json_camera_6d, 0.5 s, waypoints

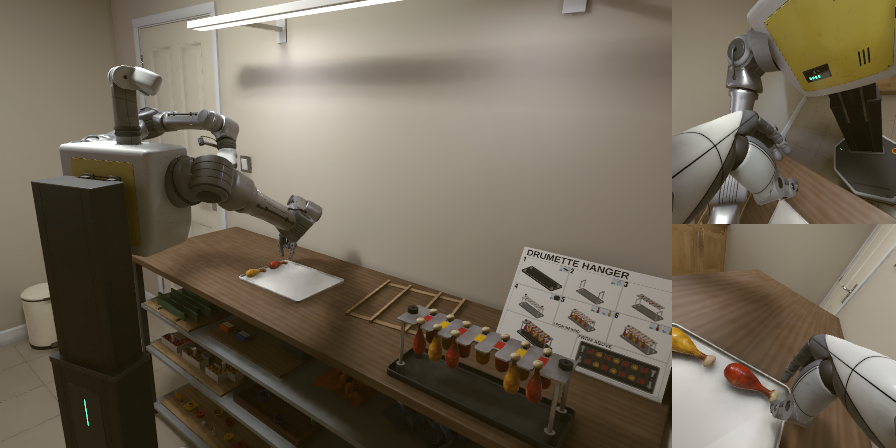R -215 133 1888, -11 98 17, -76 -19 62, 16, tips 15 28 134, 16 74 136, 7 47 80, -11 43 71. L -378 -108 1482, -2 96 27, -27 -26 93, 35, tips 14 -25 134, 25 -77 136, 7 -76 135, -11 -44 71. Base. Camera 691, 2 -96 -27
{"right": {"position": [-0.215, 0.133, 1.888], "rotation": [-0.641, 0.061, -0.766, -0.761, -0.187, 0.622], "gripper": 0.016, "thumb": [0.015, 0.028, 0.134], "index": [0.016, 0.074, 0.136], "middle": [0.007, 0.047, 0.080], "ring": [-0.011, 0.043, 0.071]}, "left": {"position": [-0.378, -0.108, 1.482], "rotation": [-0.964, 0.055, -0.260, -0.265, -0.265, 0.927], "gripper": 0.035, "thumb": [0.014, -0.025, 0.134], "index": [0.025, -0.077, 0.136], "middle": [0.007, -0.076, 0.135], "ring": [-0.011, -0.044, 0.071]}, "base": [0.000, 0.000, 0.000]}

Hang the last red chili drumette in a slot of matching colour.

{"right": {"position": [-0.218, 0.162, 1.895], "rotation": [-0.647, 0.058, -0.760, -0.755, -0.189, 0.628], "gripper": 0.009, "thumb": [0.016, 0.032, 0.134], "index": [0.017, 0.067, 0.135], "middle": [0.007, 0.047, 0.080], "ring": [-0.011, 0.044, 0.071]}, "left": {"position": [-0.378, -0.108, 1.482], "rotation": [-0.964, 0.055, -0.260, -0.265, -0.264, 0.927], "gripper": 0.035, "thumb": [0.014, -0.025, 0.134], "index": [0.025, -0.077, 0.136], "middle": [0.007, -0.076, 0.135], "ring": [-0.011, -0.043, 0.070]}, "base": [0.000, 0.000, 0.000]}
